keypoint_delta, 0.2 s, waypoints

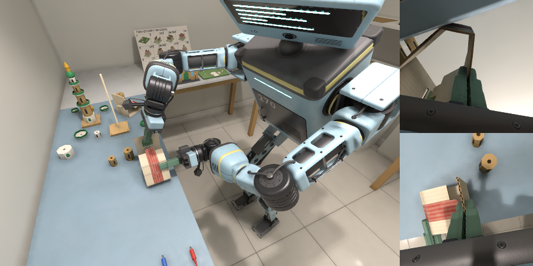R -198 482 532, -35 94 -6, -40 -9 91, 2. L -139 553 463, -91 0 -41, 35 -51 -79, 2. Base. Camera 626, 0 65 76, 100 0 0

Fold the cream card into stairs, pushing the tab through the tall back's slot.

R498500498501500506505501498 L502503501497500504500495497 B500500500
